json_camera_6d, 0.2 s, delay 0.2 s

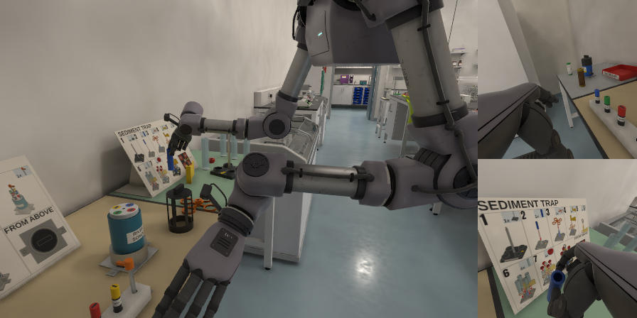R -284 -16 1151, -38 92 12, -23 -22 95, 10, tips 15 28 108, 22 60 110, 5 45 63, -12 42 56, -28 39 51. L -95 229 460, -45 88 17, 23 -7 97, 96, tips 15 12 123, 26 -105 124, 5 -106 125, -16 -106 122, -40 -102 103. Base. Camera 1284, 0 -96 -29
{"right": {"position": [-0.284, -0.016, 1.151], "rotation": [-0.897, -0.334, -0.289, -0.226, -0.216, 0.950], "gripper": 0.010, "thumb": [0.015, 0.028, 0.108], "index": [0.022, 0.060, 0.110], "middle": [0.005, 0.045, 0.063], "ring": [-0.012, 0.042, 0.056], "little": [-0.028, 0.039, 0.051]}, "left": {"position": [-0.095, 0.229, 0.460], "rotation": [-0.863, -0.475, 0.170, 0.230, -0.071, 0.971], "gripper": 0.096, "thumb": [0.015, 0.012, 0.123], "index": [0.026, -0.105, 0.124], "middle": [0.005, -0.106, 0.125], "ring": [-0.016, -0.106, 0.122], "little": [-0.040, -0.102, 0.103]}, "base": [0.000, 0.000, 0.000]}

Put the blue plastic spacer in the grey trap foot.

{"right": {"position": [-0.284, -0.016, 1.151], "rotation": [-0.897, -0.334, -0.290, -0.226, -0.217, 0.950], "gripper": 0.000, "thumb": [0.016, 0.036, 0.106], "index": [0.021, 0.052, 0.105], "middle": [0.005, 0.045, 0.063], "ring": [-0.012, 0.042, 0.056], "little": [-0.027, 0.039, 0.051]}, "left": {"position": [-0.095, 0.229, 0.460], "rotation": [-0.863, -0.475, 0.170, 0.230, -0.071, 0.971], "gripper": 0.096, "thumb": [0.015, 0.012, 0.123], "index": [0.026, -0.105, 0.124], "middle": [0.005, -0.106, 0.125], "ring": [-0.016, -0.106, 0.122], "little": [-0.040, -0.102, 0.103]}, "base": [-0.008, -0.004, -0.019]}
